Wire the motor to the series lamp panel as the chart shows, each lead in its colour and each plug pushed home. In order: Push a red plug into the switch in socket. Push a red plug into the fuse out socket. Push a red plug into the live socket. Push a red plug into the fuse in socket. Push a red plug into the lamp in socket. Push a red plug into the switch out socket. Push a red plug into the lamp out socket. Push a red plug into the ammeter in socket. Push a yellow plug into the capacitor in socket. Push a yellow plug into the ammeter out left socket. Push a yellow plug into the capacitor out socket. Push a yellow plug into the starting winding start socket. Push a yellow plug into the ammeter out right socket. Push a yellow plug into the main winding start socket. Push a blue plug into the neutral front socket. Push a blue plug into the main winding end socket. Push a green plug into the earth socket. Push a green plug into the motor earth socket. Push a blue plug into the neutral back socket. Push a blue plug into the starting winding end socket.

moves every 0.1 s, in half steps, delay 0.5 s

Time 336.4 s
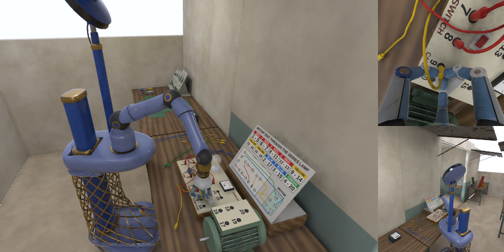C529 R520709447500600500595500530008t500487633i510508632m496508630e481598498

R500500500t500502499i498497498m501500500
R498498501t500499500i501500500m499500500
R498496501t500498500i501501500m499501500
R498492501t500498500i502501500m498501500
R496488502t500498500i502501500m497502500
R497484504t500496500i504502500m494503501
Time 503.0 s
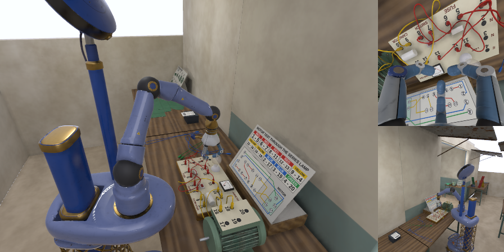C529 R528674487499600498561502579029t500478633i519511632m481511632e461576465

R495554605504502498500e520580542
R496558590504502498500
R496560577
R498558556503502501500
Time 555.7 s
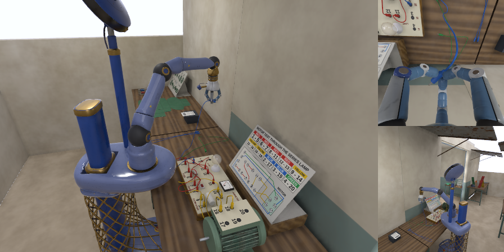C529 R535624571506600507520492598007t500486633i508507631m494508631e463568520

R467404488518512491500e471478463
R477418478516512492500
R485426467514512492500t500507496i494494495m504494496
R499436455511512492500t500506497i496494496m503495497
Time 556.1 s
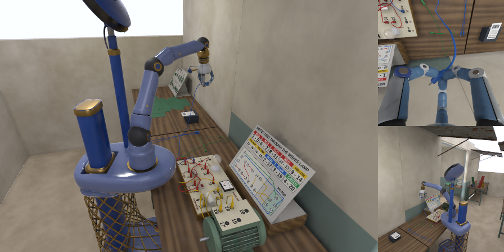C529 R523598575513597519528478594007t500486633i508507631m494508631e455561511

R509446445510514493500
R517456434506514494500
R528466424502512495500t500507496
R541476415498514496500
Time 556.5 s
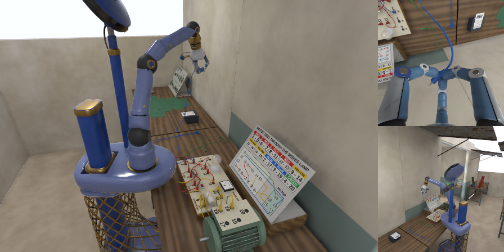C529 R516578572522593529534465587007t500486633i508507631m494508631e450557502

R548486404495514496500
R557496395493514495500
R564502386491516496500t500508495i494494495m504494495
R565508384490516498500i493494494m505493495
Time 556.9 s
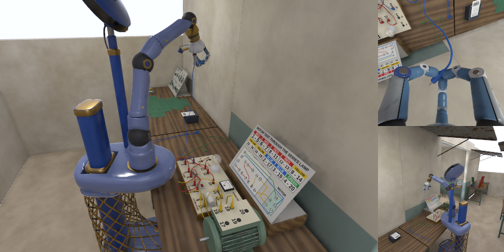C529 R519567559530590533541457581007t500485633i508507631m494508631e449553492

R560514384488514499500t500509495i493493494
R552518381489514501500
R546520382490516503500e510502502
R541526381488516504500e512502505
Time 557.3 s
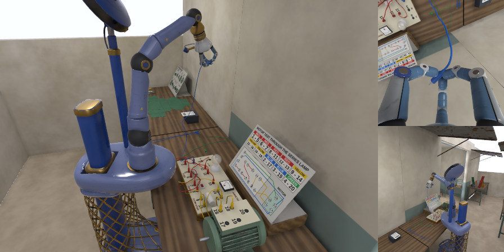C529 R530565538535590526547458578007t500486633i508507631m494508631e450552485

R534530382489514506500e516504505
R527536381490514507500e521504505
R522540380491514509500
R517544382493514513500
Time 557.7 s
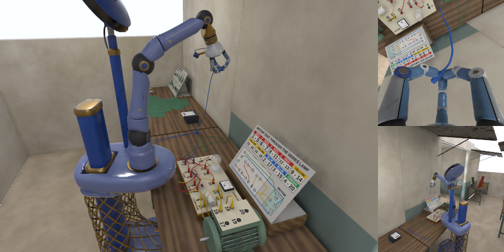C529 R543568512537591517556464575007t500486633i508507631m494508631e453552483

R509548382494514514500
R502554381494514514500
R497556379494514514500
R492556384497514515500e549514499
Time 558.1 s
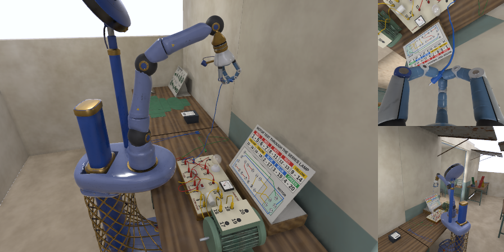C529 R550575486534594507565472571007t500486633i508507631m494508631e457553484

R492556391497512515500e554518494
R492552400499510514500e554520487
R491548407498510513500e551522482
R492542418499510512500e548522479
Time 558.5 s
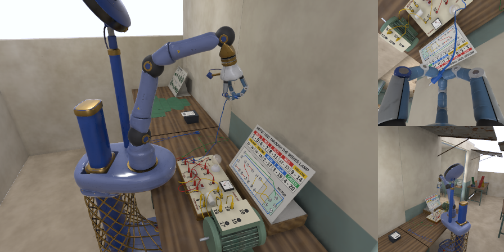C529 R551586460524597501574481565007t500486633i508507631m494508631e465555484

R493538427498508510500
R494532438499506507500t500507496i495494496m504494496
R494528446499506507500t500506496i496495497m502495497
R495522457500506504500
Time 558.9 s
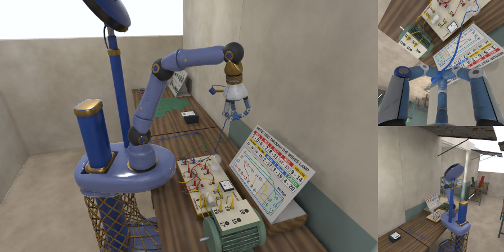C529 R549598438513599499581490558007t500486633i508507631m494508631e477560481

R498518467500504504500
R497512477i496495496
R499508485
R498502492500502500500
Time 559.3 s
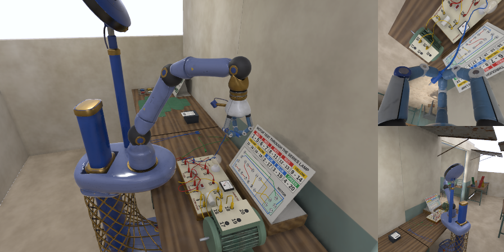C529 R547606423506600498584496554007t500486633i508507632m494508631e485564475

hold
hold
hold
hold
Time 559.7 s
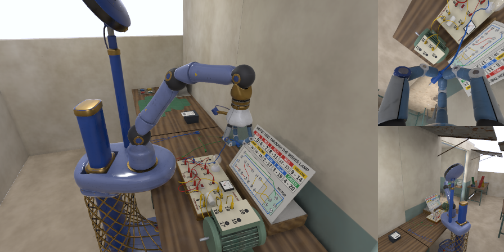C529 R547609416503600498586498552008t500486633i508507632m494508631e488565473

hold
hold
hold
R500510496504504495500
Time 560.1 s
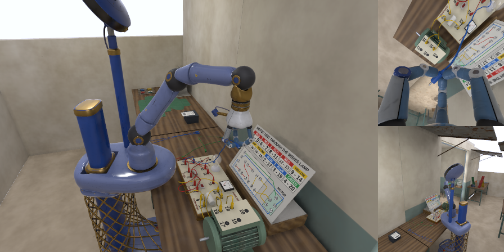C529 R546609415503600498586498551007t500485633i508507632m494507631e489566472

R499526489511510492500
R495552478521520484500
R492576468532528479500t500507496i495494496m504495496e501502472
R489594458543534475500t500508495i494494494m505494495e510512454
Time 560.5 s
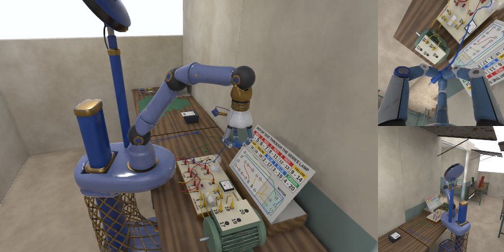C529 R546609415503600498586498551007t500485633i508507632m494507631e489566472

R490608451549540474500t500509495i493493494e519524433
R489616449555542475500m506493494e525538416
R487616450558540476500t500509494i493493494e529554401
R487616450559536480500e529570389
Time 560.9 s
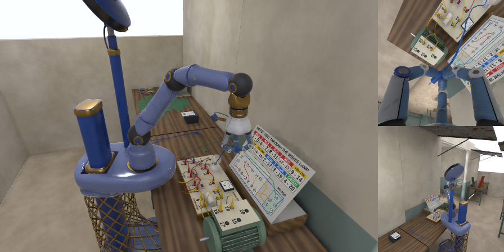C529 R546618413512599509590486541007t500485633i508507632m494507631e488566468

R488612452557532483500e523582386
R491598462550526487500e513582398
R494580472538518491500e507572419
R496552484524512494500e503548451
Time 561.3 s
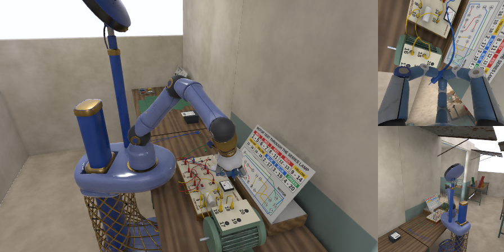C529 R545640404534586537592461504007t500486633i508507631m494507631e494574451

R496528493
R499512498504502498500t500508495i494494495m505494495
Rt500507496i496495496m503495496
hold
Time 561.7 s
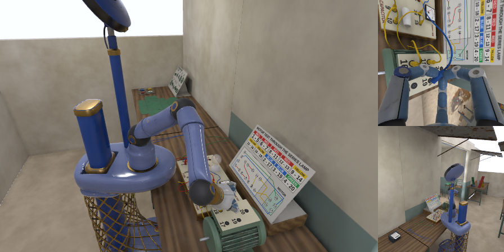C529 R543662395552563558585458469007t500486633i508507631m494507631e497590430

hold
hold
hold
R497506495
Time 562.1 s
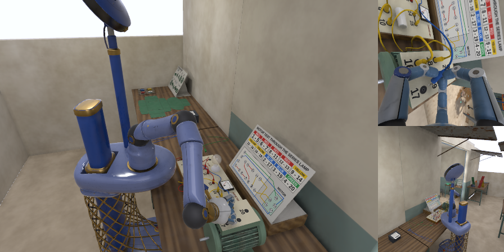C529 R543667394555557560583459463007t500486633i508507631m494507631e497594427

R492512489501500502500
R492514486
R493514488
R499512494
R504508498
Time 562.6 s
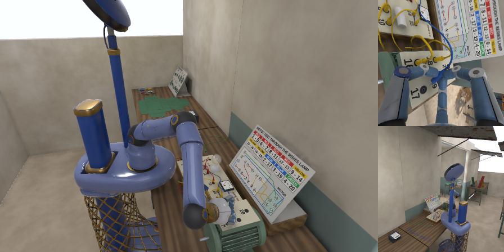C529 R543667394556557560583458463007t500486633i508507631m494508631e497594426

R507508501
R509508500
R506508499
R502506499
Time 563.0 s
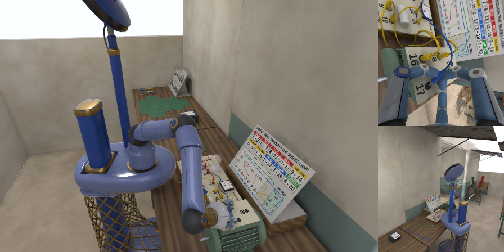C529 R542670391555557561583459463007t500486633i508507631m494508631e497597424

Rt500508495i494494495m504494496
Rt500509495i493493494m506494495
Rt500510494i492492493m507493494
Ri491492493
